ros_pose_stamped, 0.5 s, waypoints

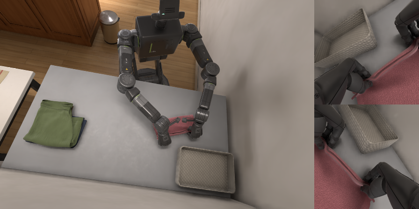R 695 -100 20, -24 1 -97, 96 18 -23, 5, tips 17 32 125, 22 52 126, 4 52 126, -13 47 122, -28 49 110. L 698 79 20, -23 -2 -97, -97 9 23, 5, tips 16 -32 125, 21 -53 126, 4 -52 126, -13 -48 122, -28 -49 109. Base. Camera 813 -310 1039, -33 20 -92, 25 96 12
right_pose: {position: {x: 0.6949, y: -0.1005, z: 0.0204}, orientation: {x: -0.636, y: -0.763, z: 0.072, w: 0.095}}
right_gripper: {position: 0.0051}
right_thumb: {thumb_x: 0.0166, thumb_y: 0.0316, thumb_z: 0.1250}
right_index: {index_x: 0.0218, index_y: 0.0516, index_z: 0.1261}
right_middle: {middle_x: 0.0036, middle_y: 0.0518, middle_z: 0.1264}
right_ring: {ring_x: -0.0127, ring_y: 0.0472, ring_z: 0.1217}
right_little: {little_x: -0.0279, little_y: 0.0490, little_z: 0.1095}
left_pose: {position: {x: 0.6985, y: 0.0789, z: 0.0203}, orientation: {x: 0.669, y: -0.734, z: -0.073, w: 0.092}}
left_gripper: {position: 0.0054}
left_thumb: {thumb_x: 0.0156, thumb_y: -0.0319, thumb_z: 0.1252}
left_index: {index_x: 0.0214, index_y: -0.0530, index_z: 0.1264}
left_middle: {middle_x: 0.0036, middle_y: -0.0516, middle_z: 0.1259}
left_ring: {ring_x: -0.0129, ring_y: -0.0481, ring_z: 0.1221}
left_little: {little_x: -0.0277, little_y: -0.0491, little_z: 0.1092}
base: {forward: 0.0000, left: 0.0000, turn_left: 0.000}

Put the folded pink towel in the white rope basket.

right_pose: {position: {x: 0.6551, y: -0.1017, z: 0.1709}, orientation: {x: -0.644, y: -0.765, z: -0.026, w: 0.015}}
right_gripper: {position: 0.0003}
right_thumb: {thumb_x: 0.0207, thumb_y: 0.0763, thumb_z: 0.1019}
right_index: {index_x: 0.0178, index_y: 0.0258, index_z: 0.1131}
right_middle: {middle_x: 0.0055, middle_y: 0.0369, middle_z: 0.1186}
right_ring: {ring_x: -0.0125, ring_y: 0.0470, ring_z: 0.1211}
right_little: {little_x: -0.0278, little_y: 0.0498, little_z: 0.1095}
left_pose: {position: {x: 0.6582, y: 0.0807, z: 0.1708}, orientation: {x: 0.676, y: -0.737, z: 0.015, w: 0.008}}
left_gripper: {position: 0.0000}
left_thumb: {thumb_x: 0.0207, thumb_y: -0.0766, thumb_z: 0.1019}
left_index: {index_x: 0.0184, index_y: -0.0264, index_z: 0.1133}
left_middle: {middle_x: 0.0055, middle_y: -0.0373, middle_z: 0.1184}
left_ring: {ring_x: -0.0126, ring_y: -0.0468, ring_z: 0.1216}
base: {forward: 0.0001, left: 0.0002, turn_left: 0.000}
